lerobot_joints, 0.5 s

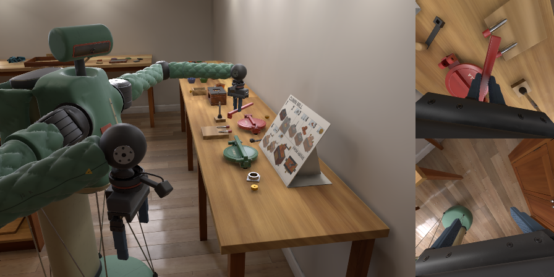R joints -56 83 77 119 97 -110 24, 494 -627 246, 0 0 -100, 0 -100 0, 110. L joints 86 89 -82 111 92 -94 84, 599 630 127, -1 0 -100, -88 47 1, 18. Torso joints 611. Base. Camera 760 -1178 717, -17 91 -39, 98 18 -1
{"right_j1.pos": -55.8, "right_j2.pos": 82.8, "right_j3.pos": 77.4, "right_j4.pos": 119.5, "right_j5.pos": 97.2, "right_j6.pos": -110.5, "right_j7.pos": 24.1, "right_grip.pos": 100, "left_j1.pos": 86.4, "left_j2.pos": 88.6, "left_j3.pos": -82.2, "left_j4.pos": 110.5, "left_j5.pos": 91.6, "left_j6.pos": -94.4, "left_j7.pos": 84.0, "left_grip.pos": 16, "t1.pos": 611.3, "forward.pos": 0.0, "left.pos": 0.0, "turn_left.pos": 0.0}

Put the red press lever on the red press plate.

{"right_j1.pos": -54.4, "right_j2.pos": 82.6, "right_j3.pos": 76.0, "right_j4.pos": 119.6, "right_j5.pos": 97.0, "right_j6.pos": -110.5, "right_j7.pos": 24.0, "right_grip.pos": 100, "left_j1.pos": 88.3, "left_j2.pos": 84.3, "left_j3.pos": -85.6, "left_j4.pos": 103.6, "left_j5.pos": 90.3, "left_j6.pos": -92.7, "left_j7.pos": 120.7, "left_grip.pos": 0, "t1.pos": 613.4, "forward.pos": 0.0, "left.pos": 0.0, "turn_left.pos": 0.0}
